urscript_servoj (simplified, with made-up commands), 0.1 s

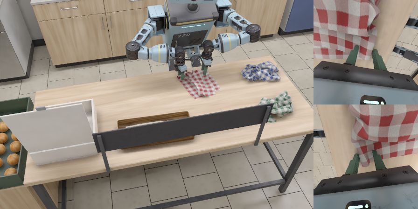R joints 113 43 -92 125 83 -83 -22, 403 -143 15, -1 8 -100, 97 23 1, 38. L joints 123 22 -103 120 86 -75 8, 379 33 15, 0 -7 -100, -100 0 0, 39. Torso joints 365. Base. Camera 1966 -582 1386, -69 11 -71, 19 98 -3
right: servoj([1.9643, 0.7549, -1.6035, 2.1761, 1.4469, -1.4485, -0.3810])
right: rq_move(168)
left: servoj([2.1436, 0.3817, -1.7935, 2.0902, 1.4962, -1.3036, 0.1373])
left: rq_move(164)
set_torso([0.365])
set_base([0.000, 0.000, 0.0000])

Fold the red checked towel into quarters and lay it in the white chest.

right: servoj([1.9621, 0.7610, -1.6030, 2.1723, 1.4546, -1.4475, -0.3913])
right: rq_move(191)
left: servoj([2.1397, 0.3839, -1.7952, 2.0876, 1.5010, -1.3027, 0.1316])
left: rq_move(188)
